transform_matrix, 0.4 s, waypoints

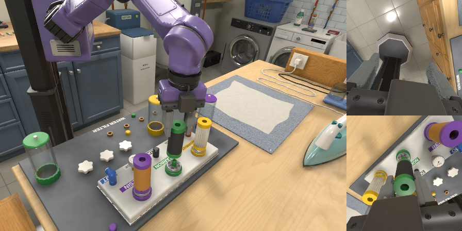R 374 -710 182, 0 1 -100, -100 -4 0, 39. L 417 -76 247, 0 0 -100, 0 -100 0, 94. Base. Camera 244 -1114 509, 23 79 -56, 97 -22 8
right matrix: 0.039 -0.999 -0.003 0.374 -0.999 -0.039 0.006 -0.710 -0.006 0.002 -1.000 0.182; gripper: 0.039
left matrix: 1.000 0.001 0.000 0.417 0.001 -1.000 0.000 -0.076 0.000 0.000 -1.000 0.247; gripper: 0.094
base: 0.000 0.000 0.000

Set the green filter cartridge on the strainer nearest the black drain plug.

right matrix: 0.041 -0.999 0.000 0.375 -0.999 -0.041 -0.003 -0.715 0.003 0.000 -1.000 0.175; gripper: 0.033
left matrix: 1.000 0.001 -0.001 0.417 0.001 -1.000 -0.001 -0.075 -0.001 0.001 -1.000 0.247
